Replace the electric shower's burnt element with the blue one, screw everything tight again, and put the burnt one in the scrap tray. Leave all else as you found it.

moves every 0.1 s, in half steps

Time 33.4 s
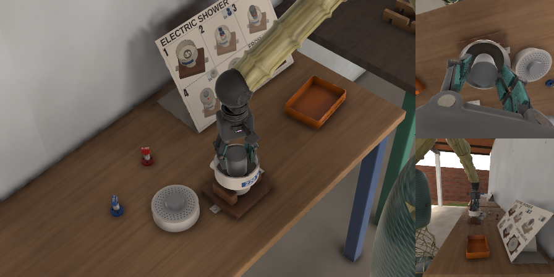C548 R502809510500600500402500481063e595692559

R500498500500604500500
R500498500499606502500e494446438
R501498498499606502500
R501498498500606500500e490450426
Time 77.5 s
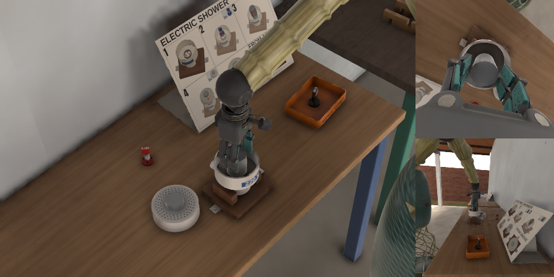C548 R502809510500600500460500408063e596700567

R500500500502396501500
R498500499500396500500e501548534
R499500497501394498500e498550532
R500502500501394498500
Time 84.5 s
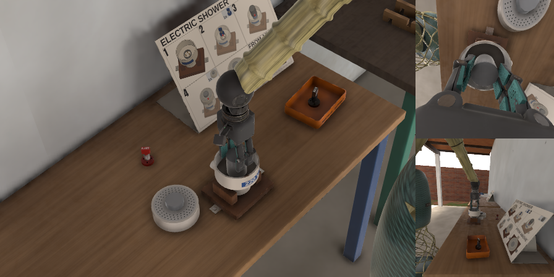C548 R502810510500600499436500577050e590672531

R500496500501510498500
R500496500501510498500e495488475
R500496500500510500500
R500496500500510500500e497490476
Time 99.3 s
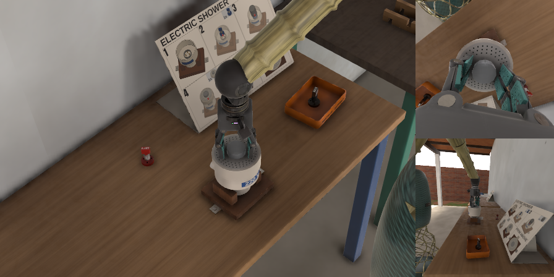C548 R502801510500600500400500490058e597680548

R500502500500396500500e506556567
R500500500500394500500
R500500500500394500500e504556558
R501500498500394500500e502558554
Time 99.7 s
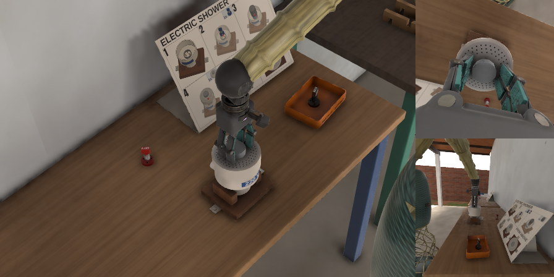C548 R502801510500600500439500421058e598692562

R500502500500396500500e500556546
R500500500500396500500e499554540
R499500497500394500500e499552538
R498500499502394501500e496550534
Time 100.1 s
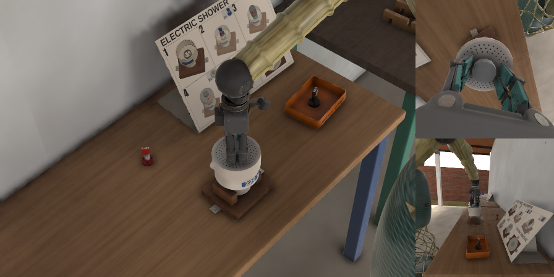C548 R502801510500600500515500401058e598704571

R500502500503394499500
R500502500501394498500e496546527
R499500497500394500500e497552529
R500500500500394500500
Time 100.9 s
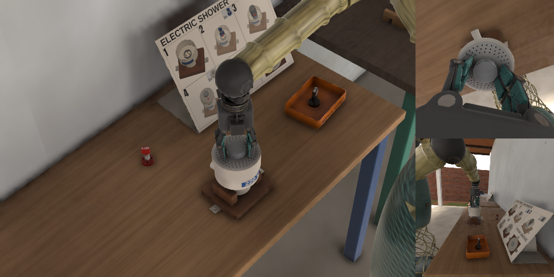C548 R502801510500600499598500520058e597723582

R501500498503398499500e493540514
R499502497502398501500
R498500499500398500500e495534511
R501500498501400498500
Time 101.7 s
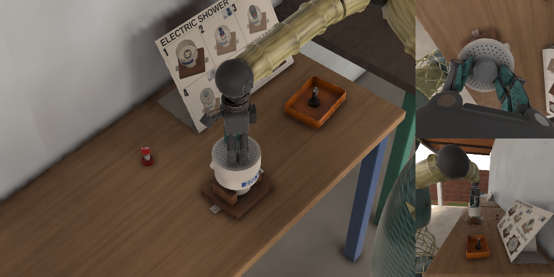C548 R502801510500600500481500598058e595738586

R500500500501400498500e494528506
R501500498500422500500
R501500498500464500500e499510502
hold
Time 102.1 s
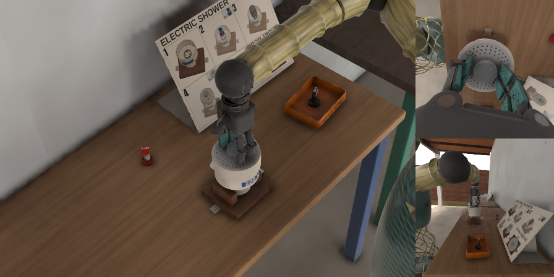C548 R502801510500600500440500580058e594742587

R498500499500500500500
R498500499
R501500498500500500460
R500500500500500500460
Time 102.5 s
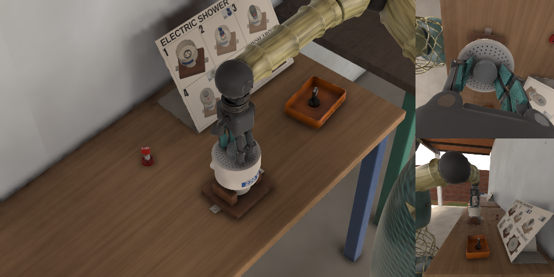C548 R502801510500600500440500580049e594742587

R500500500500500500460
R502500497500500500490
R501500498500500500490
R501500498500500500490
R501500498500514500500
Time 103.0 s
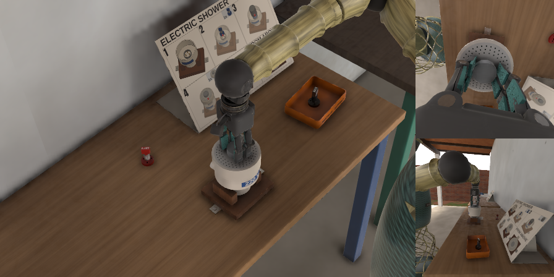C548 R502801510500600500441500581045e594742587

R501500498500540500500e499492497
R501500498500568500500e499490497
R502500497500590500500
R502500497500602500500e504470493
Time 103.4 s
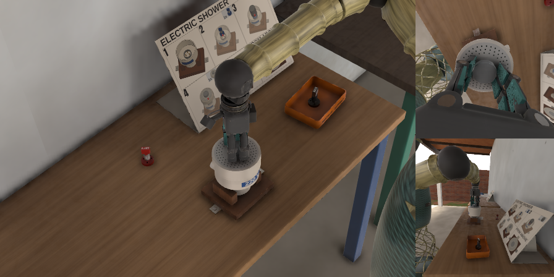C548 R502801510500600500493500600045e595738587

R502500497500604500500
R502500497500604500500e504468491
R501500496500606500500e503474492
R501500496499606502500
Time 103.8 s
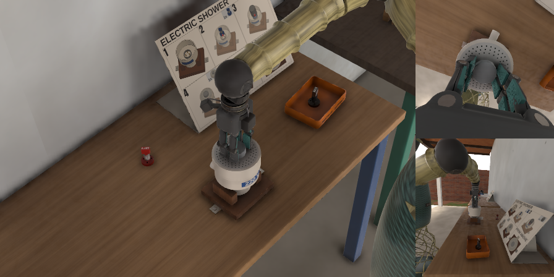C548 R502801510500600500567500574045e596732585

R501500496499604502500e505466489
R501500496499604502500
R501500496497606501500e505468489
R501500496499606502500
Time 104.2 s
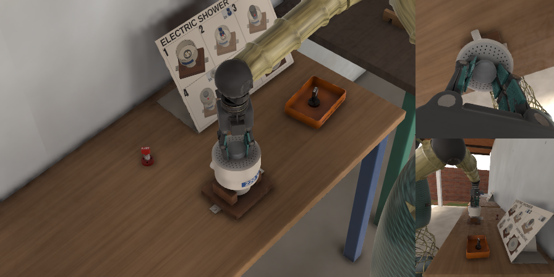C548 R502801511501600500600499504045e597724582

R499500494499604502500e505464486
R499500494499604502500e505466486
R499500494499606502500e505462482
R498500496499606502500
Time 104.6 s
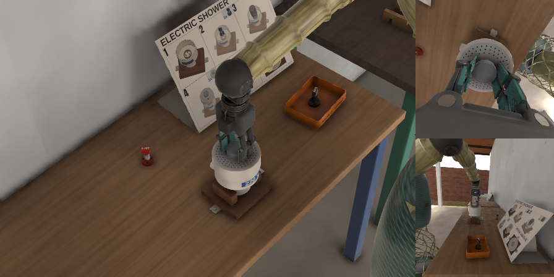C548 R502801510501600500572499431045e597716578

R498500496501604503500e504456476
R498500496501604503500
R498500496502606501500e501450470
R497500498500606500500
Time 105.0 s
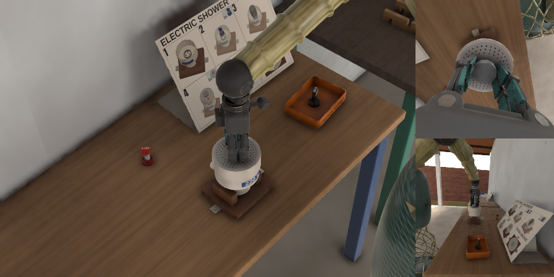C548 R502802510500600500501500400045e598706573

R497500498500606500500e499450463
R497498498500606500500e497452462
R497498498500604500500
R497498498500604500500e496446452
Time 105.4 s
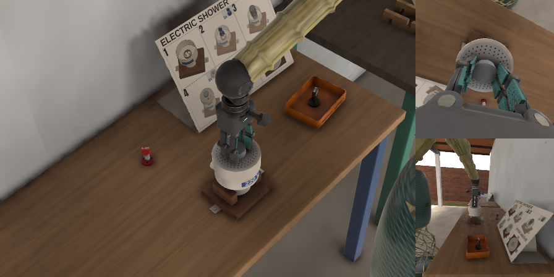C548 R502802510500600500429500429045e598695564

R497498498502606501500e498448450
R498498499502606501500
R498498499500604500500e494444438
R498498499500596500500e494450441
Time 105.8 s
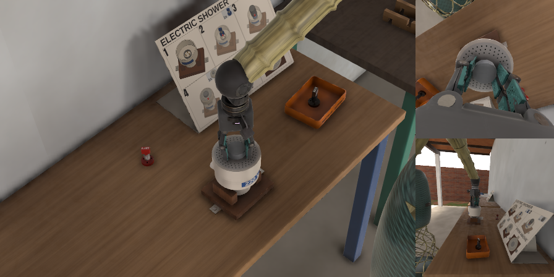C548 R502802510500600500400500501045e597683552

R498498499500584500500e493456442
R498498499502572501500e494464448
R498498499502562501500
R500498500500552500500
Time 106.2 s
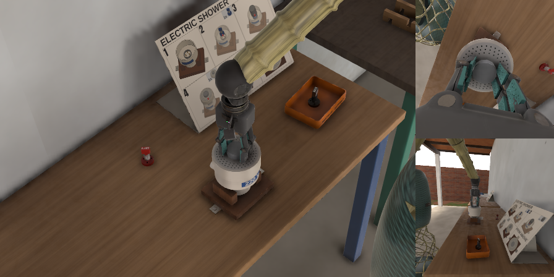C548 R502802510500600500414500552045e596675541

R500498500500544500500e494478462
R500498500501540498500
R500498500501536498500e496484471
R501498498500532500500
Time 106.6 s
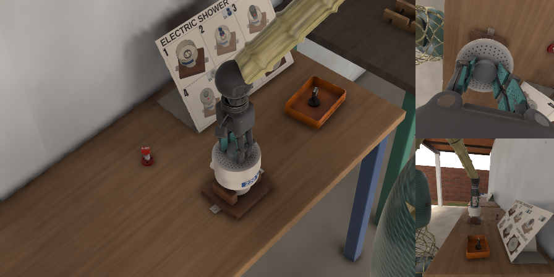C548 R502802510500600500432500573045e595671534

R501498498500528500500e492476451
R501498498500522500500e489474444
R499498497501514498500
R499500497500498500500e502504508
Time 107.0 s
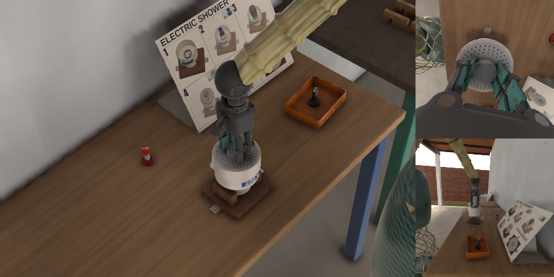C548 R502802510501600500440500580046e593667526

Re504506515
R500500500
hold
hold
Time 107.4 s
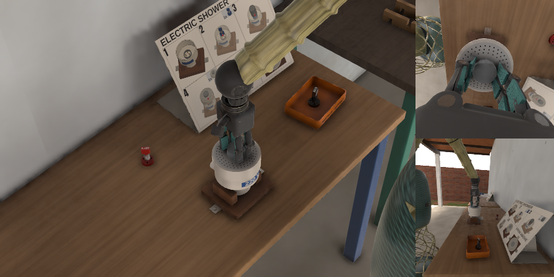C548 R502802510500600500440500580045e594668528

R501500498500496500540
R501500498500496500540
R498500499500498500540
hold
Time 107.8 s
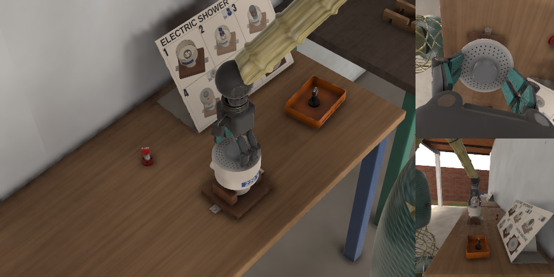C548 R502802510500600500439500579090e594668528

R500500500
hold
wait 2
R500498500500498500500
R500490500500494500500
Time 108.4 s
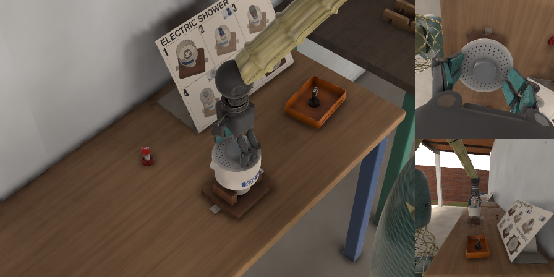C548 R502802510500600500438500578090e594668528

R500480500500488500500
R503468499502478501500
R506456499502466504500e537496527
R512448496503450509500e555496537
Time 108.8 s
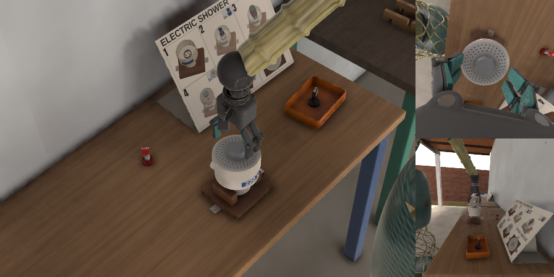C548 R502794510497600501422497563090e599667531

R519446496507438514500e569492537
R529448493514428522500e582486532
R537450489518422527500e594486530
R539452488524420528500e599486521
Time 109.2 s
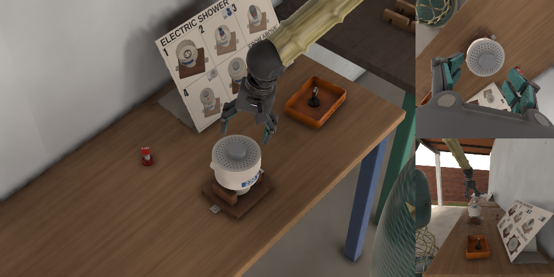C548 R509782508478597506403477510090e617665539

R540456491530422527500e595488516
R536460490532432524500e585490510
R529466489528444519500
R520476492521462512500
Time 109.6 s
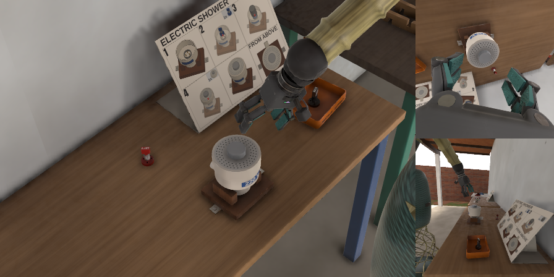C548 R517774506457590511416465458090e636662541

R512486496514478507500
R506494499507490504500
hold
hold
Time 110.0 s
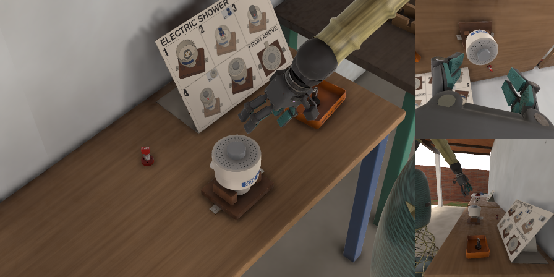C548 R518773506454588512420465451090e641661540

hold
R498500499
hold
hold
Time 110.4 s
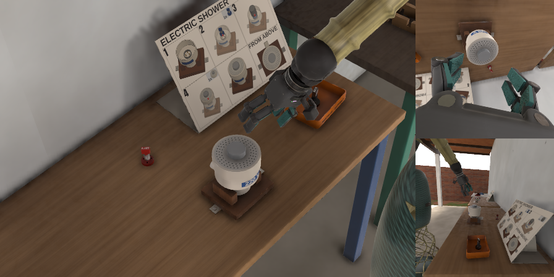C548 R518773506454588512420465451090e640661540

hold
hold
hold
hold
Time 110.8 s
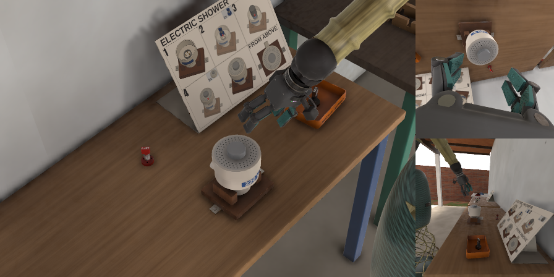C548 R518773506454588512420465451090e640661540

hold
hold
hold
hold
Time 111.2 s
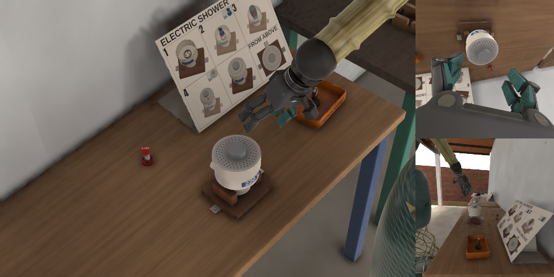C548 R518773506454588512420465451090e640661540

done
